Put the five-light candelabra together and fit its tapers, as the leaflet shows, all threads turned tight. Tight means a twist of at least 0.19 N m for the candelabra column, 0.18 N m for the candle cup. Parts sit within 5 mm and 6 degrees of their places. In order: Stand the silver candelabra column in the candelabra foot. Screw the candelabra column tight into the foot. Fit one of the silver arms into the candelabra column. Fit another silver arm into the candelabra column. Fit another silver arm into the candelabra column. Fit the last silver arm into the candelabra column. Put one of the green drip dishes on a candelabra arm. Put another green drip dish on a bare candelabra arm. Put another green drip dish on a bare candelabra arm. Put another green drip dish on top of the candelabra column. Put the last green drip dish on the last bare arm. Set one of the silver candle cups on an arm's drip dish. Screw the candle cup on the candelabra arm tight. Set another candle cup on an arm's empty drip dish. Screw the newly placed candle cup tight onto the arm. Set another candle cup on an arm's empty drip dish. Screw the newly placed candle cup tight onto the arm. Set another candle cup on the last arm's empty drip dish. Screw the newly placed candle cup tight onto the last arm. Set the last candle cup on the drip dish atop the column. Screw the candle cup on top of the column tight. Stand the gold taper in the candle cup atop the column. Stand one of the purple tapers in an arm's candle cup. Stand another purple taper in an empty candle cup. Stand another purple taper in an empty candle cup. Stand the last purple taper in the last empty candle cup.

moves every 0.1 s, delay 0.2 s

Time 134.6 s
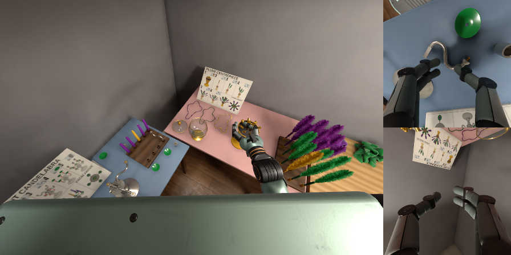C557 R558629334490525596402517486023t500480645i512520647m488520647e577620199 L392715233505600505429507430026t500522645i512479647m488479647e389590187

hold
L501500500500499500500
hold
hold
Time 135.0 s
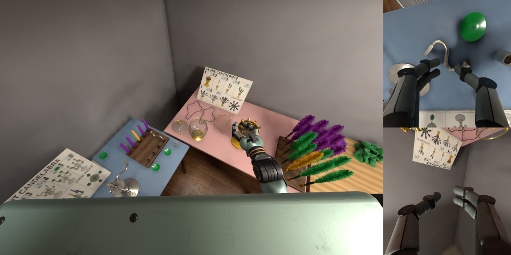C557 R558629334490525596402517485023t500480645i512520647m488520647e577620199 L393716233505600505435507424026t500522645i512479647m488479647e390590187

hold
Lt500503501i500497501m500497501
Lt500515504i500485504m500485504
Lt500531505i500469504m500468504
Lt500543501i500455500m500455500
Lt500536497i500465497m500465497
Li500476495m500476495
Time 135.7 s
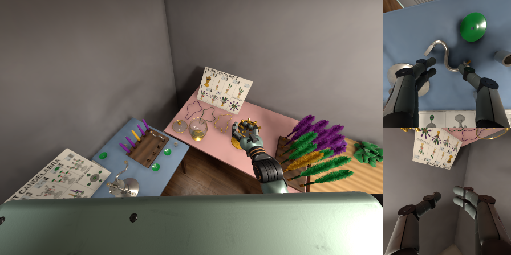C557 R558629334490525596402517485023t500480645i512520647m488520647e577620199 L393716233505600505435507425055t500537650i512465651m488465651e390591187

Lt500512496
hold
hold
Lt500492500i500508500m500508500
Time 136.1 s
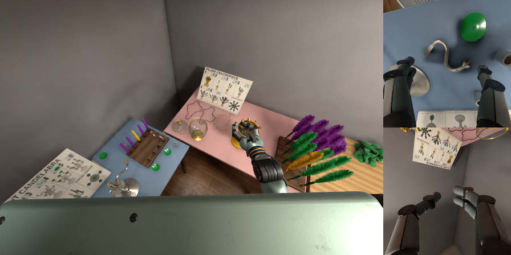C557 R558629334490525596402517485023t500480645i512520647m488520647e577620199 L393716233505600505435507425126t500574646i512427647m488427647e390591187

Lt500488500i500512500m500512500
Lt500489500i500511500m500511500
Lt500491499i500510499m500510499
Lt500493500i500511500m500511500
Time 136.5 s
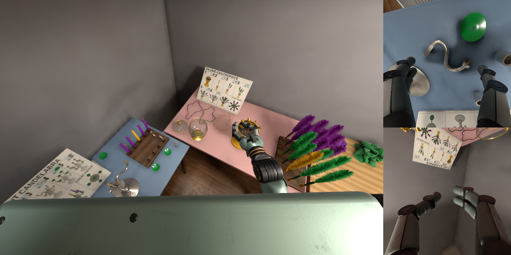C557 R558629334490525596402517485023t500480645i512520647m488520647e577620199 L393716233505600505435507425117t500568646i512434647m488434647e390591187

Lt500494500i500511500m500511500
Lt500494500i500512500m500512500
Lt500493499i500512496m500512496
Lt500493499i500512491m500512492
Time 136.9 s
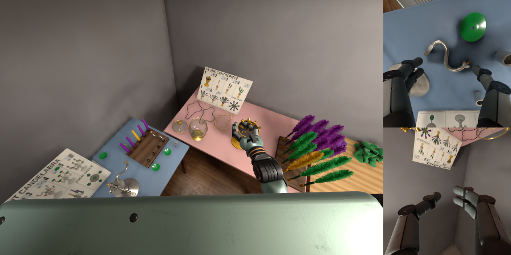C557 R558629334490525596402517485023t500480645i512520647m488520647e577620199 L393716233505600505435507425094t500558646i512447647m488447647e390591187

Lt500492500i500513485m500513485
Lt500491497i500511488m500511488
Lt500491494i500510493m500510492
Lt500491490i500510497m500510497
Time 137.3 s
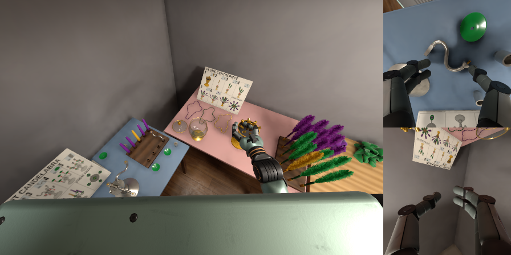C557 R558629334490525596402517485023t500480645i512520647m488520647e577620199 L393716233505600505435507425065t500548645i512466635m488466636e390591187

Lt500487487i500507499m500507499
Lt500489490i500506500m500505500
Lt500491494i500505500m500505500
Lt500494498i500504500m500505500
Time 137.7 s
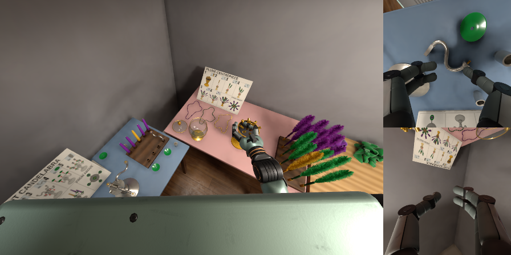C557 R558629334490525596402517485023t500480645i512520647m488520647e577620199 L393716233505600505435507425043t500536636i512476631m488475631e390591187

Lt500495500
Lt500493500
Lt500496499i500501499m500501499
Lt500497500i500501500m500499500
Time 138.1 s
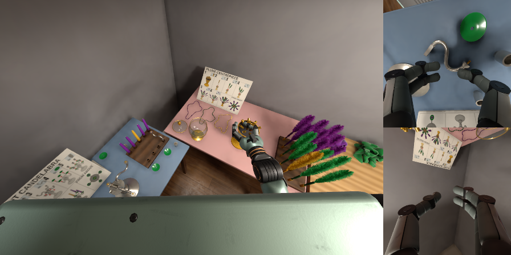C557 R558629334490525596402517485023t500480645i512520647m488520647e577620199 L393716233505600505435507425027t500525630i512481631m488481631e390591187

Lt500499499i500502499m500501499
Lt500497499i500504499m500503499
Lt500499500i500501500m500501500
Lt500499501i500499501m500499501
hold
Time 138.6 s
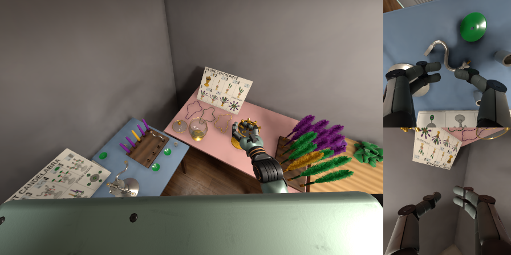C557 R558629334490525596402517485023t500480645i512520647m488520647e577620199 L393716233505600505435507425021t500521629i512483630m488482630e390591187

hold
Li500499500
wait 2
L502511502500502500500
L503523503500503500500
L504528503
